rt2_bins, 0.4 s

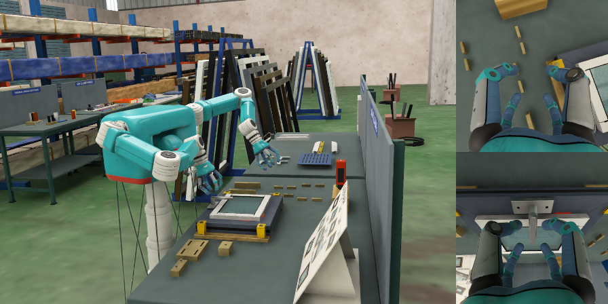R 330 4 138, 32 12 -94, 43 87 25, 46, tips 0 -30 123, 30 0 123, 0 30 123, -30 0 123. L 442 340 177, 58 0 -82, 58 -70 41, 60, tips 0 37 123, 36 0 123, 0 -37 123, -37 0 123. Base. Camera 1369 -1470 712, -53 82 -22, 84 53 -5

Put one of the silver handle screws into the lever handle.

0 153 80 139 142 119 129 162 128 128 128 128 128 128 128 128 128 128 128 128 128 128 128 128 128 128 133 128 128 128 128 128 128 128 128 128 128 128 128 128 128 128
